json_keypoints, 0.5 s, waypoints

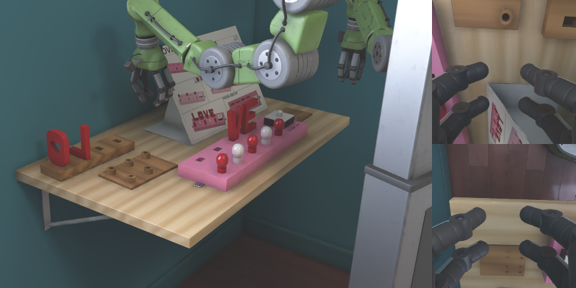R 405 -408 175, 0 0 -100, -35 94 0, 30, tips 18 -23 146, 18 23 147, -18 23 146, -18 -23 147. L 586 201 174, 3 -15 -99, 97 25 -1, 28, tips 18 22 146, 18 -22 146, -18 -22 147, -18 23 146. Base. Camera -723 1114 732, 69 -60 -40, -64 -76 4
{"right": {"points": [404.8, -407.6, 295.0, 413.8, -431.2, 175.1, 396.3, -384.3, 174.9], "thumb": [18.3, -23.5, 146.2], "index": [18.4, 22.6, 146.6], "middle": [-18.4, 22.6, 146.2], "ring": [-18.4, -23.4, 146.7]}, "left": {"points": [582.2, 219.6, 292.3, 609.2, 207.4, 173.5, 562.4, 195.3, 173.9], "thumb": [18.2, 22.1, 146.2], "index": [18.4, -22.2, 146.4], "middle": [-18.4, -22.2, 146.5], "ring": [-18.4, 22.5, 146.4]}, "base": [0.0, 0.0, 0.000]}

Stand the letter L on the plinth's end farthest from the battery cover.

{"right": {"points": [405.2, -406.8, 295.2, 413.9, -430.4, 175.2, 396.5, -383.7, 175.2], "index": [18.4, 22.3, 146.7], "middle": [-18.4, 23.5, 146.4], "ring": [-18.4, -23.8, 146.4]}, "left": {"points": [630.5, 394.8, 271.4, 657.8, 383.2, 152.6, 610.7, 372.4, 152.7], "thumb": [18.2, 22.2, 146.2], "index": [18.4, -22.3, 146.4], "middle": [-18.4, -22.3, 146.5], "ring": [-18.4, 22.6, 146.3]}, "base": [-0.1, 0.1, 0.000]}
